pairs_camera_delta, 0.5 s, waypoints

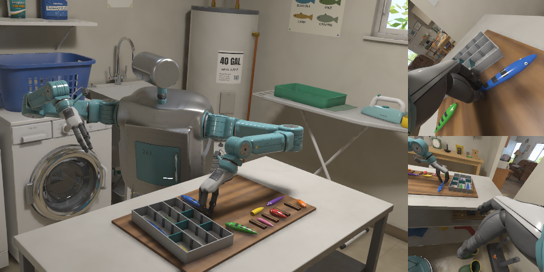R -416 21 1543, 39 83 40, 27 32 -91, 96, tips 15 -12 123, 21 106 124, 4 106 125. L 13 236 1380, -9 95 30, 67 -17 73, 5, tips 15 -34 125, 25 -54 126, 7 -55 125. Base. Camera 674, 7 -95 -31

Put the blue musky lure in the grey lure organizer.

R: position x=+0 y=+0 z=+0 | L: position x=+2 y=-24 z=-8 rotation rx=-0.2 ry=+0.0 rz=+0.0 grip=-5 thumb thumb_x=+1 thumb_y=-10 thumb_z=-3 index index_x=-2 index_y=+5 index_z=-2 middle middle_x=-1 middle_y=+3 middle_z=-2 | base forward=+0 left=+0 turn_left=+0.0
